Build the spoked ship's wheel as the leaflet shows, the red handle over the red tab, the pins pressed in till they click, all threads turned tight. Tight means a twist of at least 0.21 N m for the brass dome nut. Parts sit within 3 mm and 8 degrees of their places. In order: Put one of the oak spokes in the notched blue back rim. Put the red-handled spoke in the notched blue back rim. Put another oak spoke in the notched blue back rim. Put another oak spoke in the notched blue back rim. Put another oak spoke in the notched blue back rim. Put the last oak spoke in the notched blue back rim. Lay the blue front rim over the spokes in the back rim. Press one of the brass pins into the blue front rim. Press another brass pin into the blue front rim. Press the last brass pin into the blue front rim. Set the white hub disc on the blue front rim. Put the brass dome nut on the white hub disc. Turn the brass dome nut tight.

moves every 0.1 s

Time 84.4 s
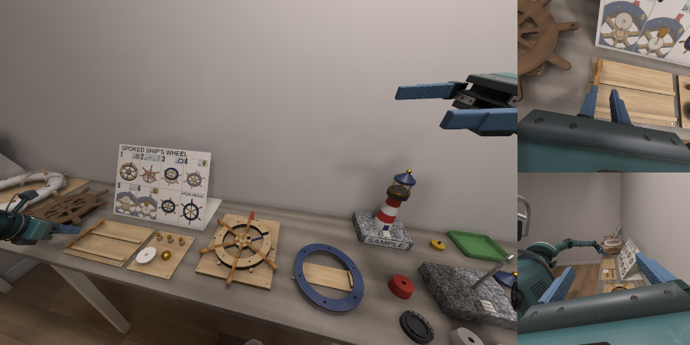C530 R556510315402507518517486598110e612576276 L342616352516578561597500476023e367553255

L488515501502495500500
L496510500e501500503
L499504500
hold
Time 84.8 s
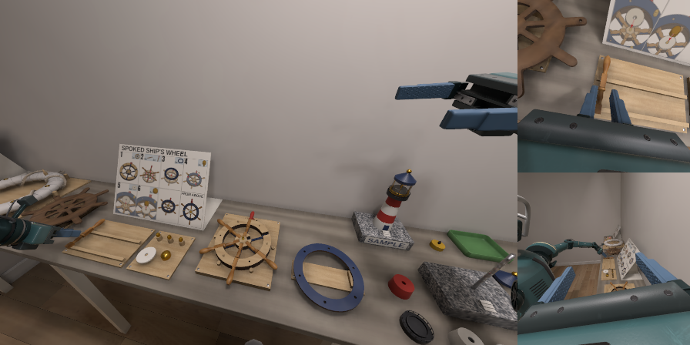C530 R556510315402507518517486598110e612576276 L340620352514577563598500478023e368554256

hold
hold
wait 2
L499505499
L498509499
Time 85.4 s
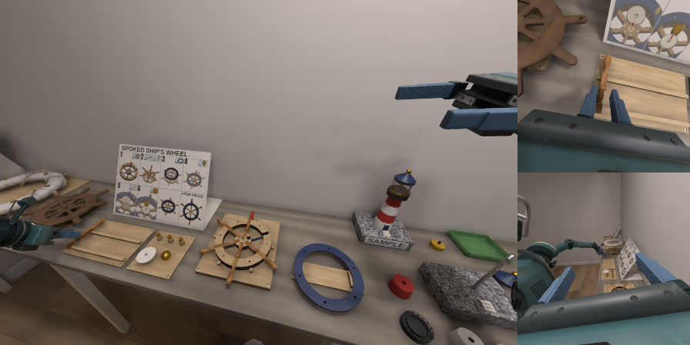C530 R556510315402507518517486598110e612576276 L340621352514577562598500478023e368554257

L499512499
L500513500
L499512500
L500510500
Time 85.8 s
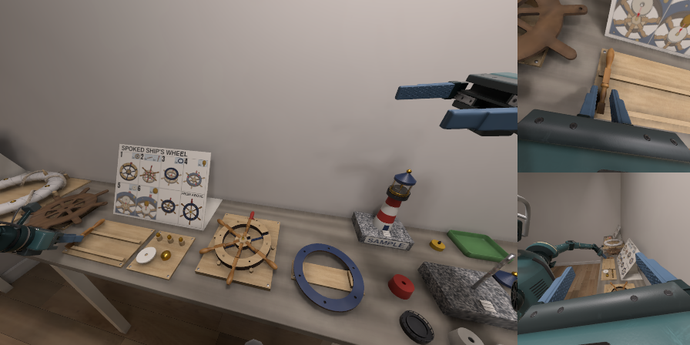C530 R556510315402507518517486598110e612576276 L340626352514577562598500478023e369557258

hold
L500502500
hold
L500500500500500500477
hold
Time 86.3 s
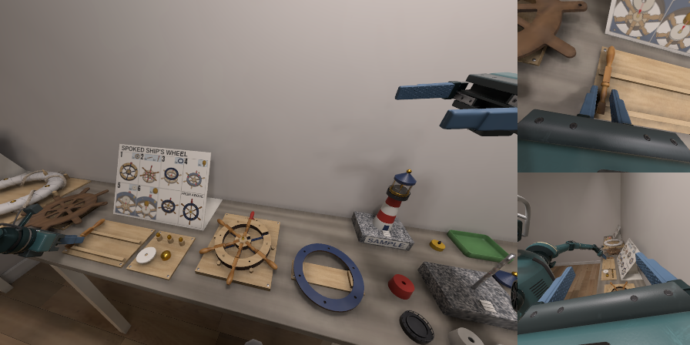C530 R556510315402507518517486598110e612576276 L340627352514577562598500478021e370558259

hold
hold
hold
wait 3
L500492500
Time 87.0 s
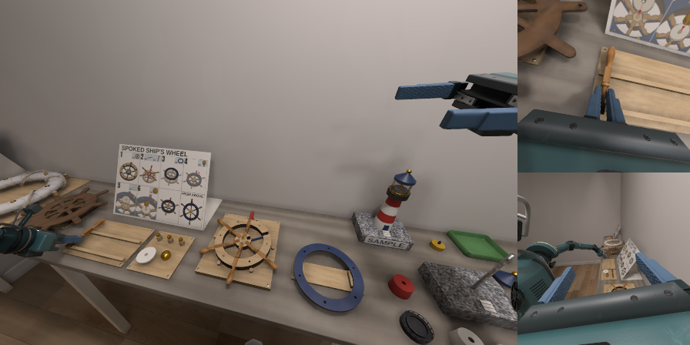C530 R556510315402507518517486598110e612576276 L340627352514577562598500478011e370558259

L501483500
L508474499500502500500
L518472498500504500500
L531476496500506500500
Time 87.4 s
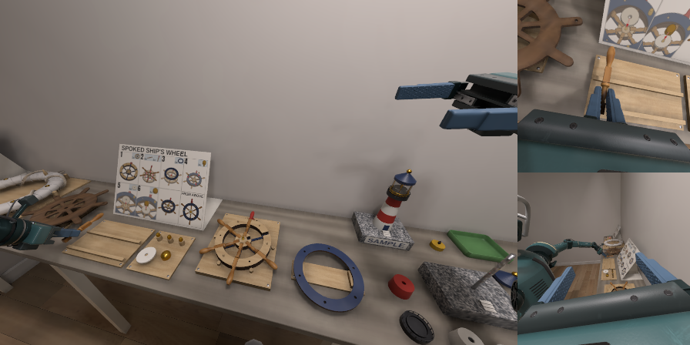C530 R556510315402507518517486598110e612576276 L343618352515577562597501476011e367553254

L543484495500508500500
L552492494500510499500
L555497494500511499500
L557500494500512500500
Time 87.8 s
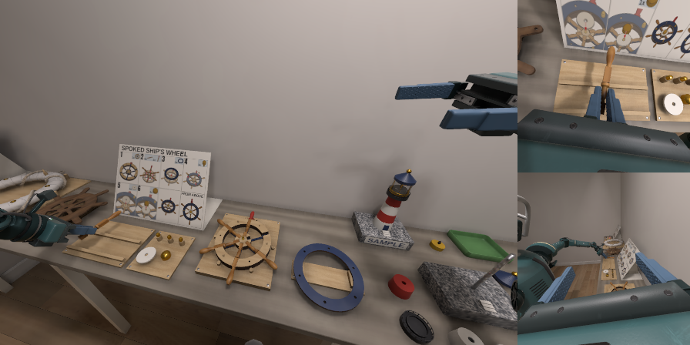C530 R556510315402507518517486598110e612576276 L364613349523577560593501463011e365549246

L558500495500512500500
L558500496500511499500
L556500496500511499500
L557500497500511500500
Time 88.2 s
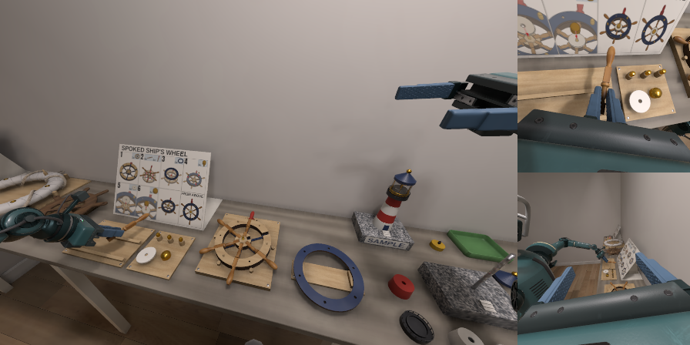C530 R556510315402507518517486598110e612576276 L385613348532577556587501450011e365549246

L557500498500511500500
L557500499500511500500e503500516
L557500499499511499500
L556499500500511500500
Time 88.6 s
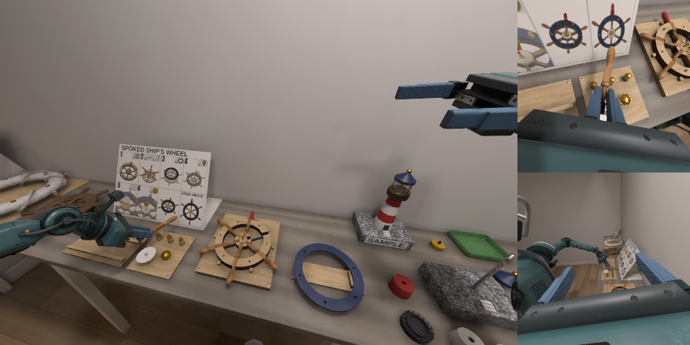C530 R556510315402507518517486598110e612576276 L413613347541577549576500435011e366550252

L557500500500511500500
L557500501500511500500
L556500502500511499500
L555500503500510499500
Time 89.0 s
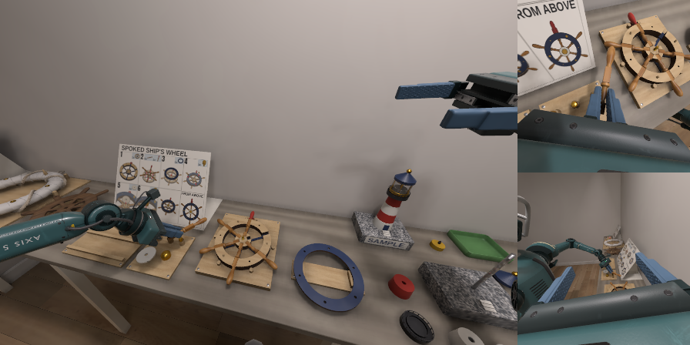C530 R556510315402507518517486598110e612576276 L434614347548577542566501425011e371552264

L556500503500510500500e519503535
L556500504500511500500e522502536
L556500505500511500500
L555500505500510500500
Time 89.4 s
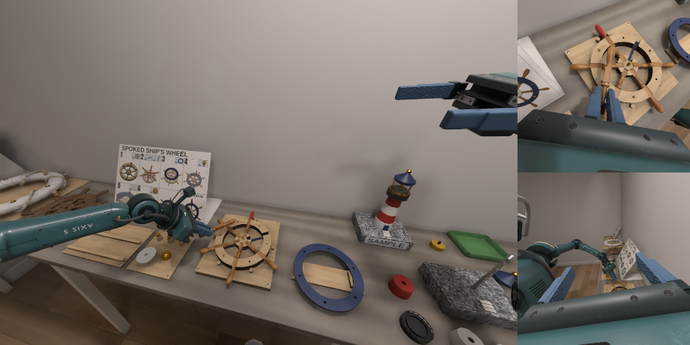C530 R556510315402507518517486598110e612576276 L461614349555577533551500414011e380554279

L555500506500510500500
L554500506500510500500
L552502506501510500500
L547505506501509499500e534505525
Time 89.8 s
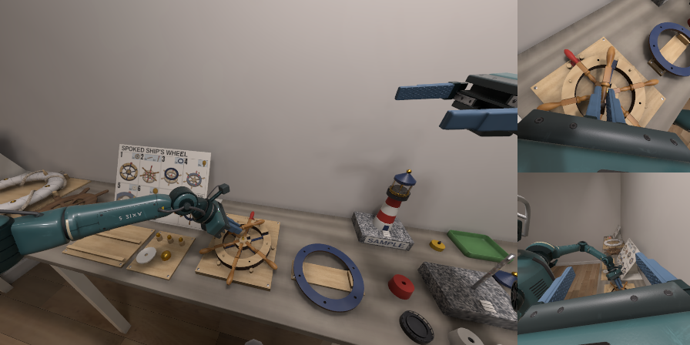C530 R556510315402507518517486598110e612576276 L485614351559577524538500407011e395557292

L540510505500507499500
L527514504500504500500
L515517502500502500500
L505513501
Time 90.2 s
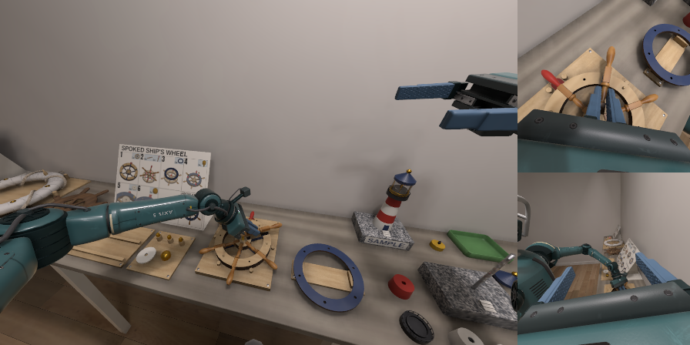C530 R556510315402507518517486598110e612576276 L497620353561577520531500405011e406561299

L501507500
hold
hold
L499500500
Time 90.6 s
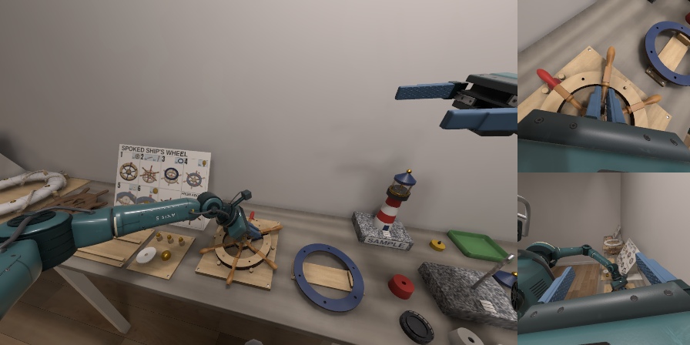C530 R556510315402507518517486598110e612576276 L498622353561577520531500405011e406562299

hold
hold
hold
L499502500
L499503500501500501500
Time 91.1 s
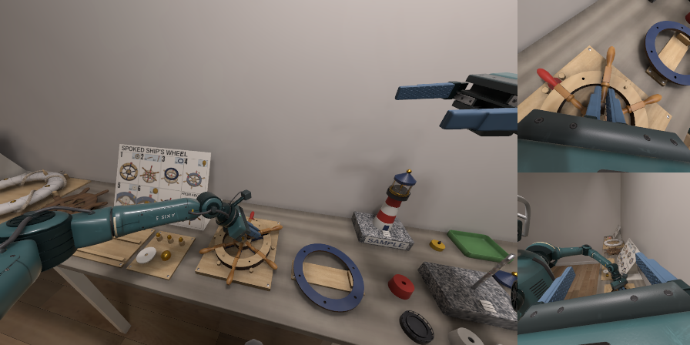C530 R556510315402507518517486598110e612576276 L497622353561577520531500405011e406562298

L499503500
L500503500
L500505500
L500506500
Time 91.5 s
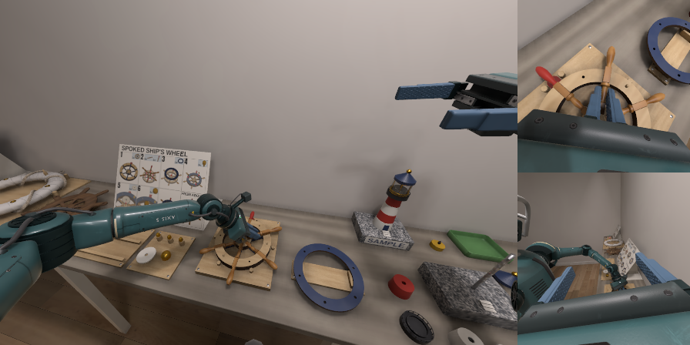C530 R556510315402507518517486598110e612576276 L497624353560577520531501405011e406562298

L500506500
L500506500
L500506500
L501505500
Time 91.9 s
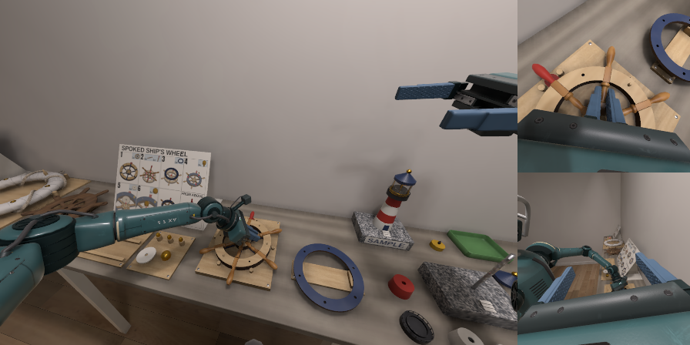C530 R556510315402507518517486598110e612576276 L497626353560577520531501405011e407564298

hold
hold
hold
L500502500500500500510
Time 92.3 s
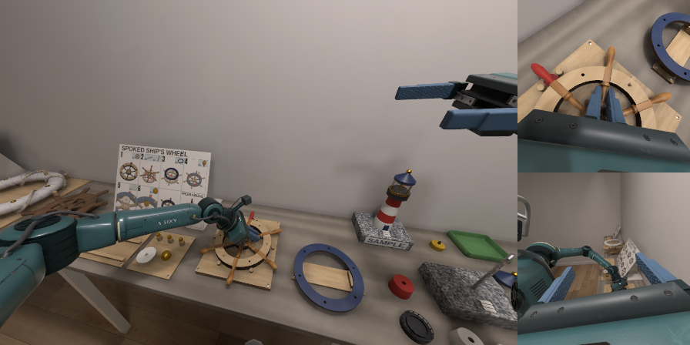C530 R556510315402507518517486598110e612576276 L497627353560577520531501405011e407564298

L500502500500500500509
hold
L500499500
L500495500
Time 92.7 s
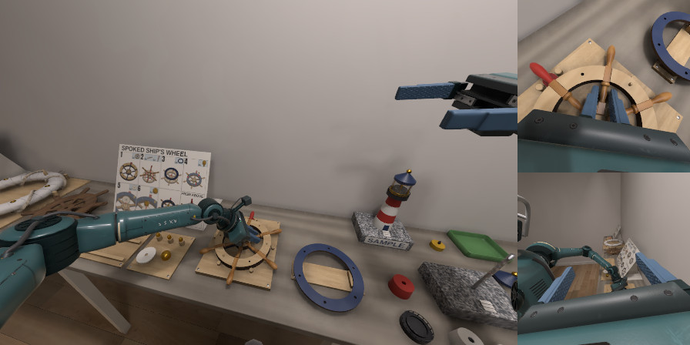C530 R556510315402507518517486598110e612576276 L497627353560577520531501405020e407564298

L500488500
L503480499
L507473498
L517473496500499500522
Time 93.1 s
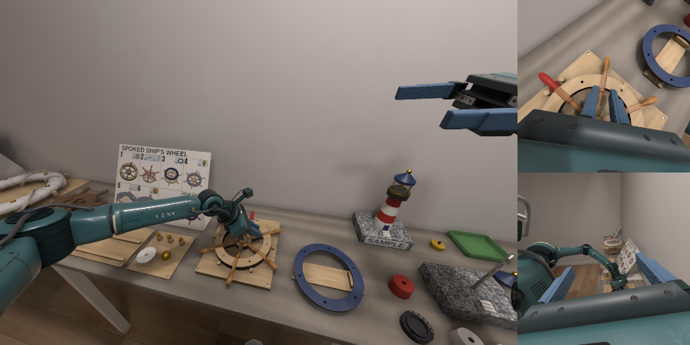C530 R556510315402507518517486598110e612576276 L500618352560577521531501405021e406560299

L531480492499499499500
L543489489500498499500
L549494488500498499500
L551496486500498498500
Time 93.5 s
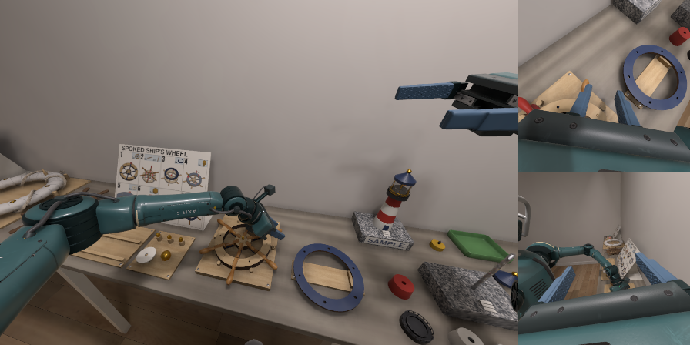C530 R556510315402507518517486598110e612576276 L518613348561576522533500406042e416558304

L551497486500497498500e537498511
L549500487501497498500e538499509
L544504489501498499500
L534509491500498499500
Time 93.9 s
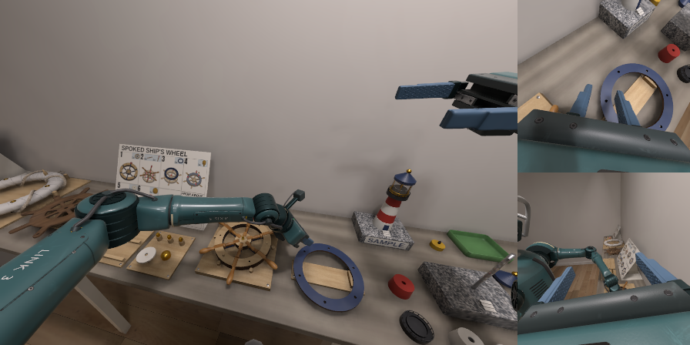C530 R556510315402507518517486598110e612576276 L538614342561575524537500407042e432558307

L521514494
L509514497
L502510500
L501505500
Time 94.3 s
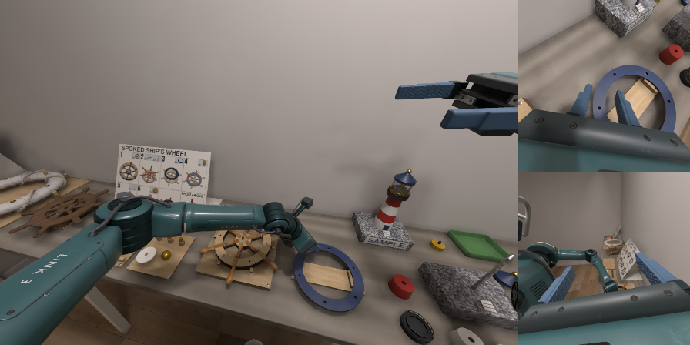C530 R556510315402507518517486598110e612576276 L542619341561575525538500407042e438561307

L500502500
hold
hold
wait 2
L500504501
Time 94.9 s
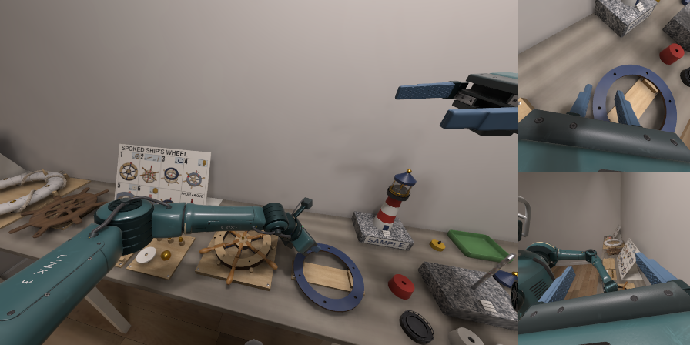C530 R556510315402507518517486598110e612576276 L542619341562575525538500407042e438562307

L500509502
L500512502
L499513502501499500500
L499511501
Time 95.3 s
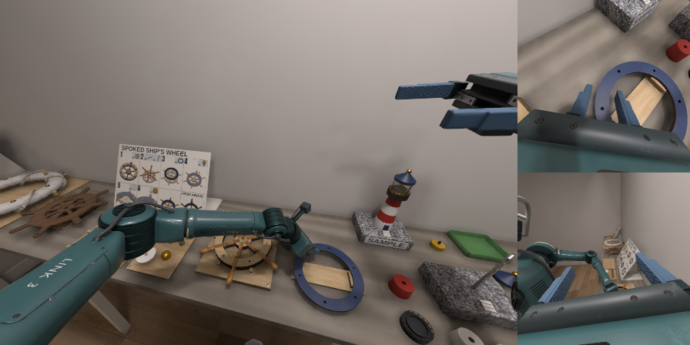C530 R556510315402507518517486598110e612576276 L542624342561575526538501408042e439564306

L500509500
hold
hold
hold
L500500500500500500460
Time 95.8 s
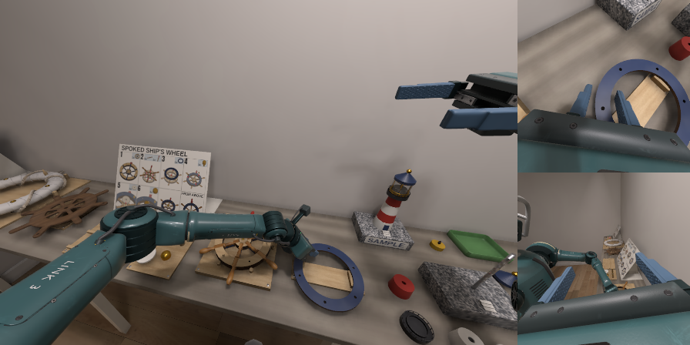C530 R556510315402507518517486598110e612576276 L542626342561575526538501408042e439566306

L500500500500500500460
L500500500500500500460
L500500500500500500467
hold
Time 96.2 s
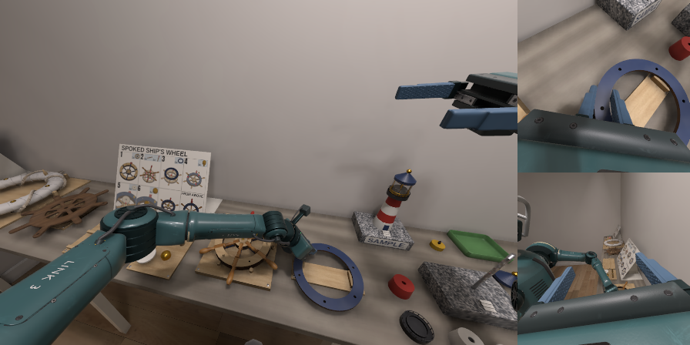C530 R556510315402507518517486598110e612576276 L542626342561575526538501408026e439566306

hold
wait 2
L500493500
L498484501
L489476503500497500500
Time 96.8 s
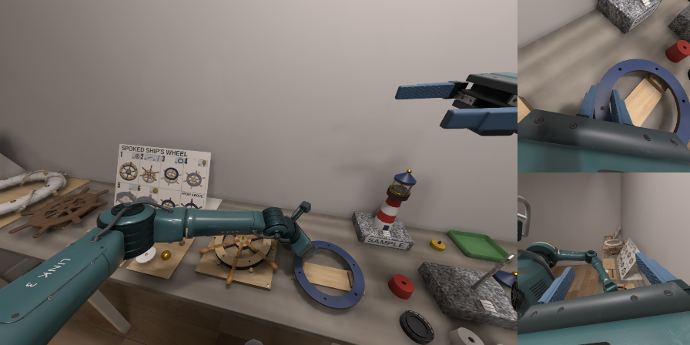C530 R556510315402507518517486598110e612576276 L541622342561575527539501408026e438564306

L478474505500494500500
L467480507500491500500e471484500
L457487510499489500500e464490496
L450493512499487500500e460496492
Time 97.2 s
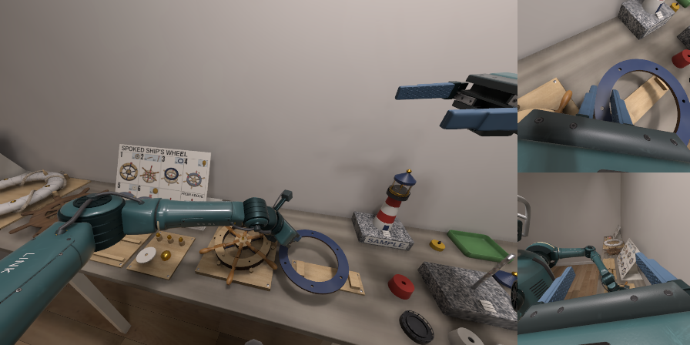C530 R556510315402507518517486598110e612576276 L525614346557575535552501415026e426558306

L448498513500486500500e460499489
L448499513500485500500e462499487
L447500513500485500500e464500485
L446500513500485500500e464499483
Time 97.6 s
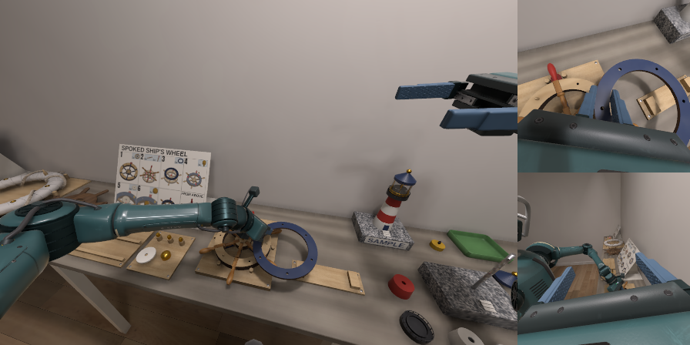C530 R556510315402507518517486598110e612576276 L502613352548574547569501428026e409558301

L446499513500486500500e467499482
L446499513500486500500e469499481
L447500512500486500500e472498481
L451502512500486500500e476499482
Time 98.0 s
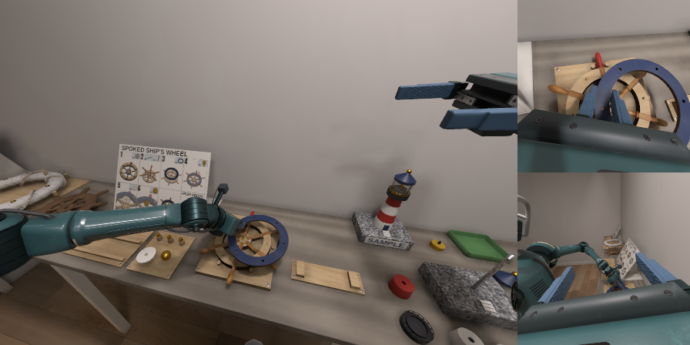C530 R556510315402507518517486598110e612576276 L479613357537574556583501444026e395558293

L457504511500488500500e480499484
L469509508500491500500
L481513504500495500500
L491511502500498500500
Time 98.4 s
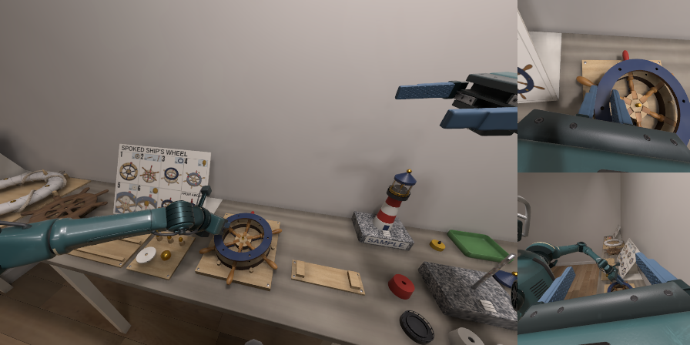C530 R556510315402507518517486598110e612576276 L468617360531574560589501454026e390559288

L497506501500499500500
L500502500
hold
hold
L500500500
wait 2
L500502500
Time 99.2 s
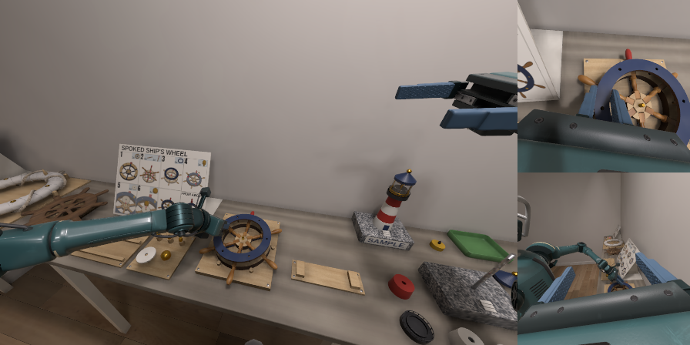C530 R556510315402507518517486598110e612576276 L467618360530574560589501454026e390559288

L501503499
L501504499
L500504500
L500505500
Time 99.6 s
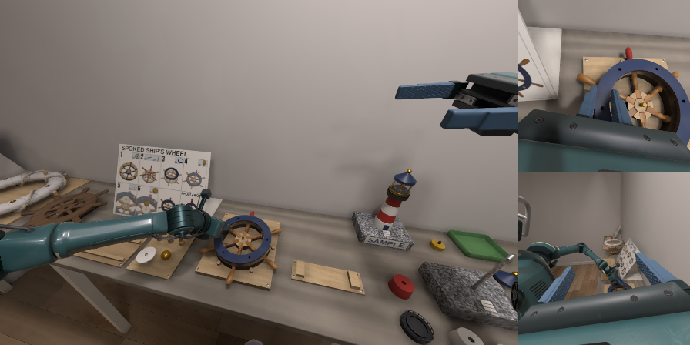C530 R556510315402507518517486598110e612576276 L467620360530574560589501454026e390560288

L500505500
L500505500
L500504500
L500504500
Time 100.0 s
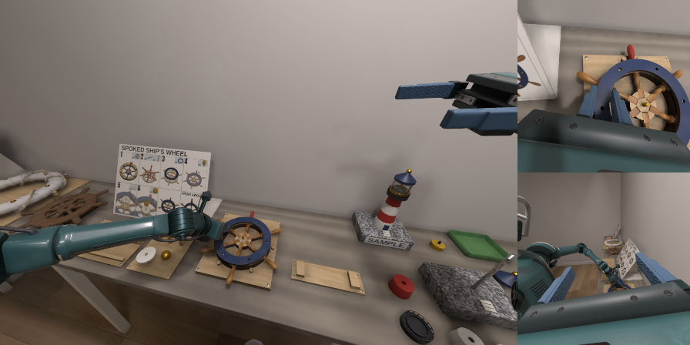C530 R556510315402507518517486598110e612576276 L467622360530574560589501454026e390562287

L500504500
hold
hold
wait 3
L500501500499500500511
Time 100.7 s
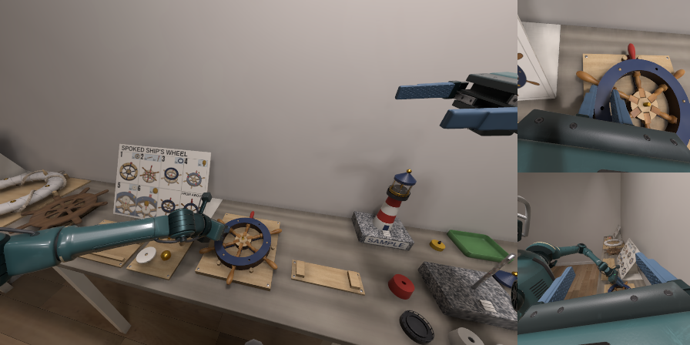C530 R556510315402507518517486598110e612576276 L467623360530574560589501454026e390562287

hold
hold
hold
L500495500
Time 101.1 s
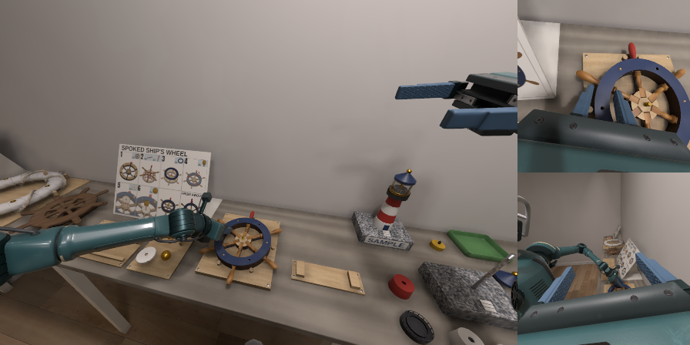C530 R556510315402507518517486598110e612576276 L467623360530575559589500454037e390562288

L500489500
L494483498497498502489
L485481496492495504500
L477484494488493505500
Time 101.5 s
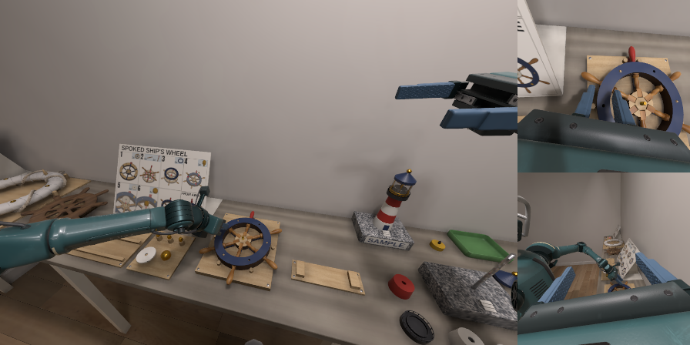C530 R556510315402507518517486598110e612576276 L464617359526578556590500457028e389558288

L474491493486491506500e497481501
L473496493485491506500e498484501
L474499493485491506500e499488501
L473499492485491505500
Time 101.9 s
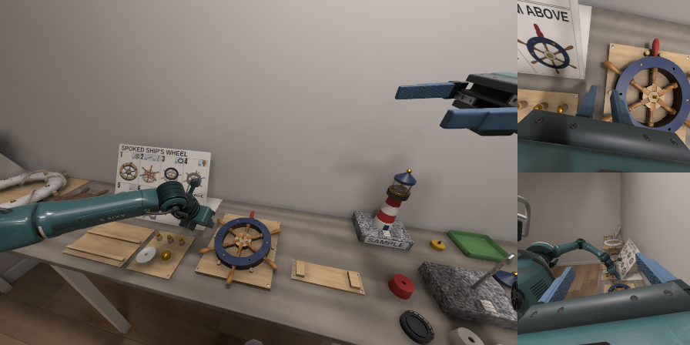C530 R556510315402507518517486598110e612576276 L453614356513590541595500469026e388551288

L473499492484491505500
L473499492484491504500
L473500492484491503500
L473501493485491503500
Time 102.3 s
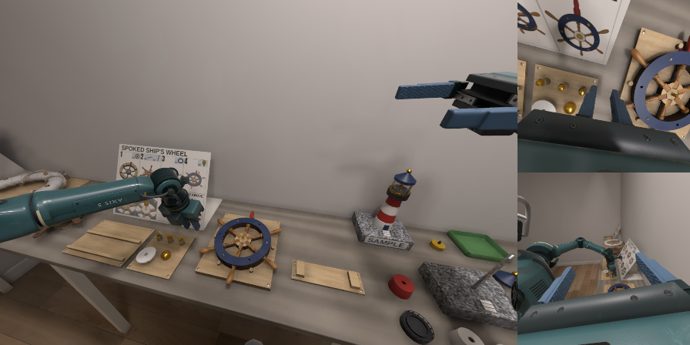C530 R556510315402507518517486598110e612576276 L442614352504598520598500483026e388549288

L474503493485491503500
L479507493487493502500
L485512495491495501500
L492513497495497500500
